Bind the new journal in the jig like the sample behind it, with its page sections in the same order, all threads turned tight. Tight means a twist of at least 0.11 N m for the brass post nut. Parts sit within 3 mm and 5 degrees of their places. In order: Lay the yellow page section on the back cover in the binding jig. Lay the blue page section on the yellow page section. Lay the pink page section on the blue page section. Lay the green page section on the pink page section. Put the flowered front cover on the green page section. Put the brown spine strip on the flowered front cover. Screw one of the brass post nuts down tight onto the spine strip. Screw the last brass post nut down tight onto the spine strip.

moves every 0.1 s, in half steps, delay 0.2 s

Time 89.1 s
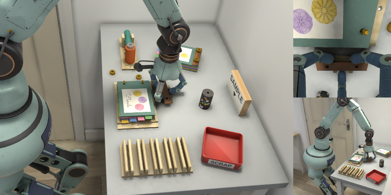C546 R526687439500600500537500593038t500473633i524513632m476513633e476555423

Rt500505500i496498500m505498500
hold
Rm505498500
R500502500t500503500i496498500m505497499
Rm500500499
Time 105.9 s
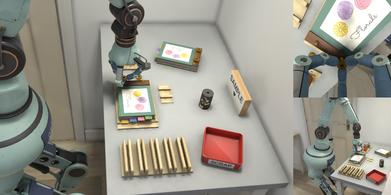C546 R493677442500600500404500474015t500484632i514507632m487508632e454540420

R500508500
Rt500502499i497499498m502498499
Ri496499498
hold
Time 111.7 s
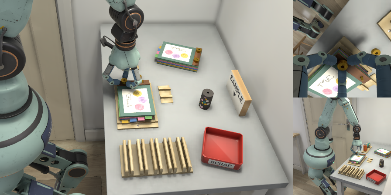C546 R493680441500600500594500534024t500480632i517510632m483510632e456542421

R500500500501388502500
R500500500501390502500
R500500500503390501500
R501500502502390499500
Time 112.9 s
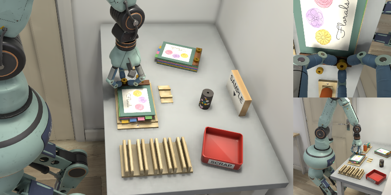C546 R493680441500600500401500516024t500480632i517510632m483510632e456542421

R500500500500478500500
hold
hold
R500498500500504500500t500505500i496498500m504498500
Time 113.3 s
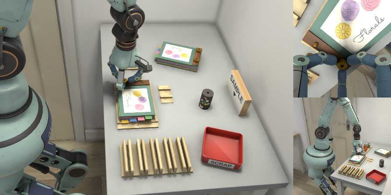C546 R493680442499600500406499467024t500480632i517510632m483510632e456542421

R502498499500508500500
R502498499500512500500t500505500i496498500m504498500
R500500500500520500500t500499500i496498500m504497500
R500500500500554500500t500500499i499500499m501499499
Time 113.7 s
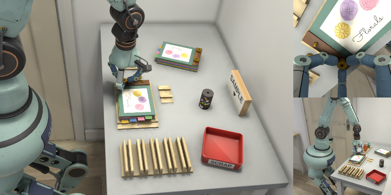C546 R493680441499600500405499470018t500483633i515508632m485509633e456542421

R500500500499590498500t500502498i497498498m503498498
R500500500499604498500t500505497i494497496m505497496
R500500500500608500500t500506497i493497495m506495495
R500500500498608501500
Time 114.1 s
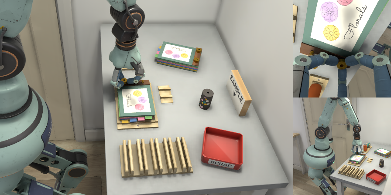C546 R493680441500600500400500510016t500483632i514507632m487508633e456542421

R500500500497610499500i494497496
R500500500499608498500
R499500498500610500500
R499500498500608500500
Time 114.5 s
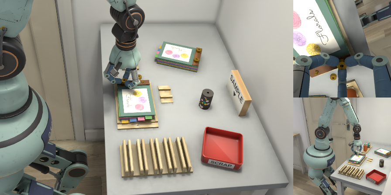C546 R493680441500600499440500580014t500484632i513507632m487508632e456542421

R499500498498610501500
R499500498498610501500
R499500498499608498500
R499500498499608498500
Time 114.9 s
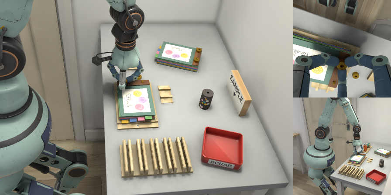C546 R493680441500600500519500598014t500485632i513507632m487508632e456542421

R499500498500608500500
R497500499500612500500
R497500499500608500500
R497500499500608500500
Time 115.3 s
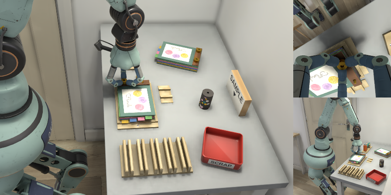C546 R493680441500600500585500552014t500485632i513508632m487508632e456542421

R497500499498610501500
R497500499497610499500
R497500499499608498500
R497500499499608498500
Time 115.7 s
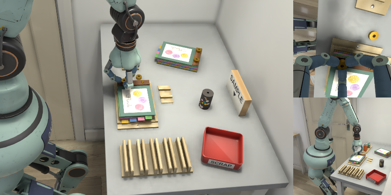C546 R493680441499600500596501472014t500485632i513508632m487508632e456542421

R498500501500608500500
R498500501500610500500
R498500501498610501500
R498500501497608499500
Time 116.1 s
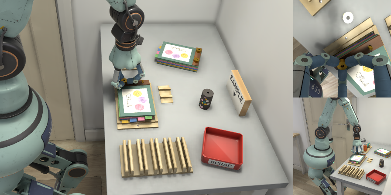C546 R493680441500600500545500411014t500485632i513508632m487508632e456542421

R498500501499610498500
R498500501499608498500
R498500501498602501500
R498500501500562500500
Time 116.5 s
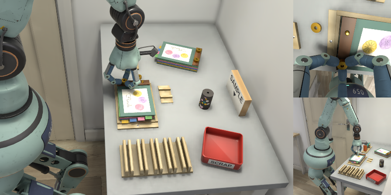C546 R493680441500600500464500407014t500485632i513507632m488508632e456542421

hold
hold
hold
R498500501498496501500t500502499i497498498m502497498
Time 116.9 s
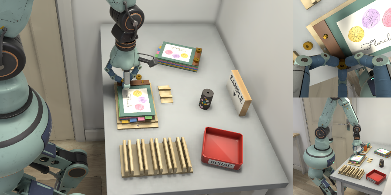C546 R493680441500600500424500435014t500485632i513507632m488508632e456542421

R498500501498486501500t500500501i499500500m501500500
R498500501500450500500t500498500i502501500m498501500
R500500500502410499500t500496500i503502500m497502500
R500500500503392501500t500497499
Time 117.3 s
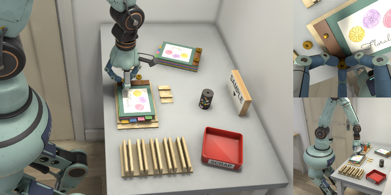C546 R493680441499600500426499433014t500484632i514507632m488508632e456542421

R500500500501392502500
R500500500500388500500m498501500
R500500500502390499500
R500500500501390502500t500500501m498500501
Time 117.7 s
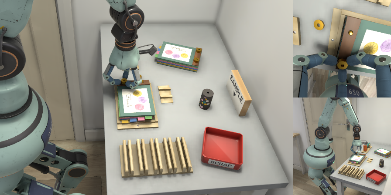C546 R493680441499600500493500400021t500480632i517509632m485509632e456542421

R500500500501390502500m499500501
R500500500503390501500i501501501
R499500498502388499500
R499500498500392500500
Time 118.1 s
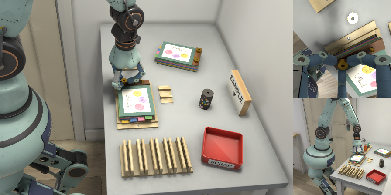C546 R493680441499600500569500428023t500480633i517509632m483510632e456542421

R500500500501392502500t500499500
R503500501501392502500
R502500499500392500500
R500500500500390500500
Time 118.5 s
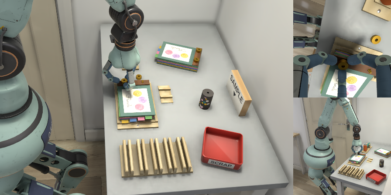C546 R493680441500600500600500504024t500480633i518510633m483510633e456542421

R500500500501392502500
R500500500501390502500
R500500500503390501500
R501500502502390499500
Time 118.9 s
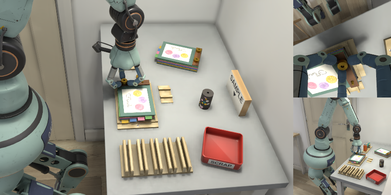C546 R493680441499600499564501576024t500479633i518510633m483510633e456542421

R501500502500390500500
R500500500500388500500
R500500500501390502500
R500500500501392502500
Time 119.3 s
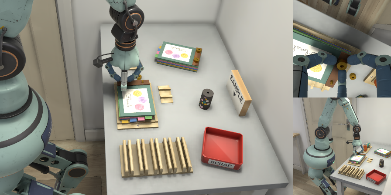C546 R493680441500600500497500600024t500479633i518510633m483510633e456542421

R500500500502390499500
R500500500502390499500
R500500500501392502500
R500500500501390502500
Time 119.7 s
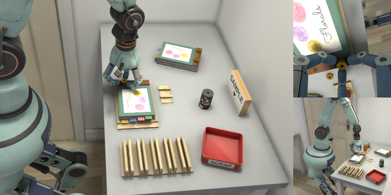C546 R493680441500600500417500555024t500479633i518510633m483510633e456542421

R500500500500398500500
R500500500500438500500
R500500500500480500500
R500500500
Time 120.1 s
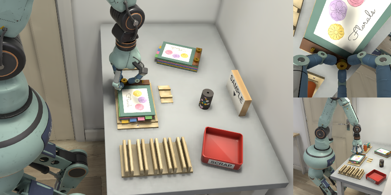C546 R493680441499600499403499477024t500479633i518510633m483510633e456542421

hold
Rt500505500i495497500m504497500
R500500500500504500500
R501500502500508500500t500505500m505497500
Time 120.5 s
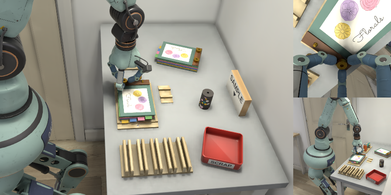C546 R493680441500600499405499468024t500480633i518510633m483510633e456542421

R501500502500512500500t500499500i495497500m505498500
R500500500500520500500t500500499i498499498m501500499
R500500500500558500500t500502498i495498497m503498497
R502500499499596498500t500505497i493497495m506496495
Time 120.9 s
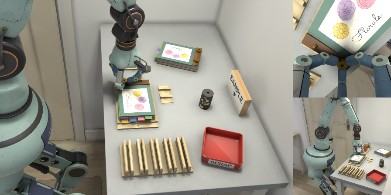C546 R493680442499600499403499476016t500483633i514508634m487507634e456542421

R502500499499614498500t500506497i492496495m507495495
R500500500500614500500
R500500500500616500500
R500498500497618499500
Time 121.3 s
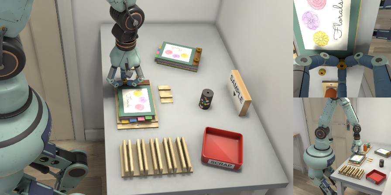C546 R494680441500600500411500545014t500484632i513507633m487507632e456542421

R499498498497618499500
R499500498500618500500
R500500500500618500500
R499500498498616501500
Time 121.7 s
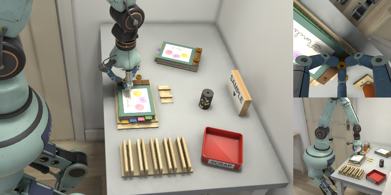C546 R494680441500600500479500598014t500484632i513507633m487507632e456542421

R499498498499618498500
R499498498499618498500
R497498499500618500500
R497500499500618500500
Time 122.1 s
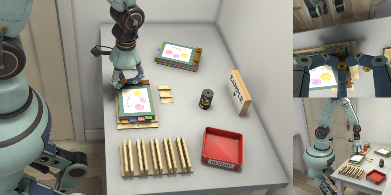C546 R494680441500600500563500578014t500485632i513507633m487507632e456542421

R497500499498618501500
R497498499498616501500
R498498501499618498500
R498500501499618498500
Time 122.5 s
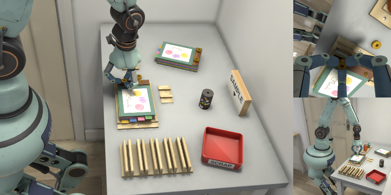C546 R493680441499600500600501500014t500485632i513507633m487507633e457542421

R498500501499618498500
R498498501500616500500
R498498501500616500500
R498498501497616499500t500503498i492497495m506494495
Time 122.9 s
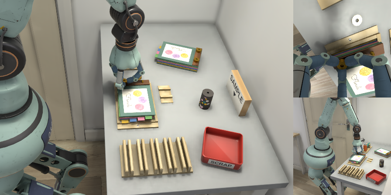C546 R494680441500600500571500429014t500485632i513507633m487507633e456542421

R498498501497618499500
R498500501500618500500
R500500500500618500500
R500498500497608499500
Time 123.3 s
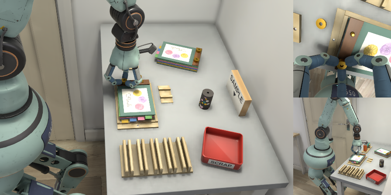C546 R493680441500600499490499401014t500484632i513507633m487507633e456542421

R500498500497566499500
R500498500500524500500
Ri495497496m506497495
Rt500503498i496498497m505497496
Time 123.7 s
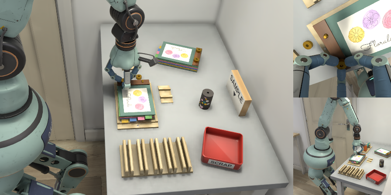C546 R493680441499600500425499434014t500484632i512507632m487506632e456542421

R500500500500498500500t500502499i497498498m504498497
R500500500500496500500t500501499i499499499m501499499
R500498500500486500500t500499500i501500500m499500500
R500496500500450500500t500497500i502502500m497501500
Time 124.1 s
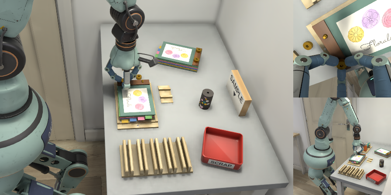C546 R493680441499600500425499434014t500484632i513507633m486506632e457542421

R500496500500410500500t500496500i503502500m497502500
R500498500502392499500
R500498500503390501500t500499500i503501500m498502500
R500500500501392502500
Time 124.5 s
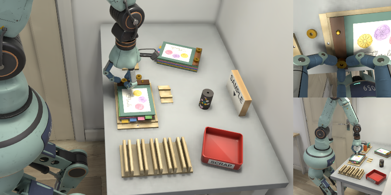C546 R493680441500600499464499407021t500480632i515509633m483508633e456542421

R500500500500390500500
R500500500500388500500m500501500
R499500498501392502500
R499500498501390502500
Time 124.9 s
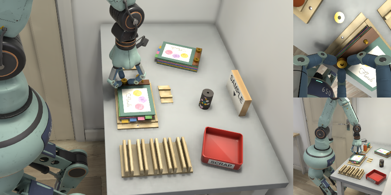C546 R493680441500600499544500410024t500480632i517510633m482509633e456541421

R500500500503390501500
R500500500503392501500
R500500500500390500500
R500500500500390500500
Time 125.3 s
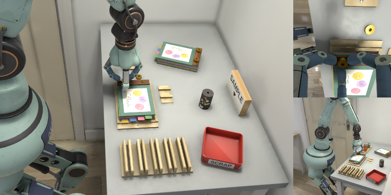C546 R493680441500600500596500473024t500480632i517510633m482510633e456541421

R500500500501388502500
R502500499501392502500
R501500502500392500500
R501500502502390499500
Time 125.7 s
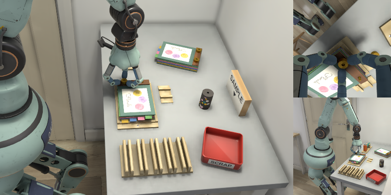C546 R493680441499600500584501554024t500480632i517510633m482510633e456541421

R500500500501388502500
R500500500501390502500
R500500500500390500500
R500500500502388499500
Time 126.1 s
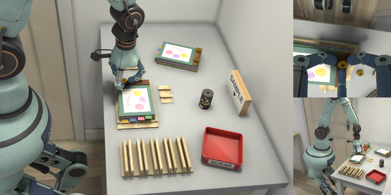C546 R493680441499600500517501599024t500480632i518510633m482510633e456542421

R500500500501392502500
R500500500501392502500
R501500502502392499500
R500502500502388499500
